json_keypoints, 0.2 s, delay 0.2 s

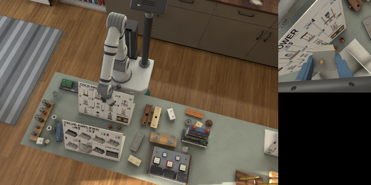R 337 6 1086, -5 6 -100, 64 77 1, 43. Base. Camera 824 285 2474, -39 -7 -92, -24 97 3
{"arm": {"points": [343.2, -0.9, 1205.5, 317.4, -18.6, 1085.4, 357.4, 30.1, 1086.2]}, "base": [0.0, 0.0, 0.000]}

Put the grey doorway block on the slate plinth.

{"arm": {"points": [321.7, -122.9, 1220.6, 296.0, -133.2, 1100.9, 338.3, -100.7, 1100.9]}, "base": [-0.1, 0.0, 0.000]}
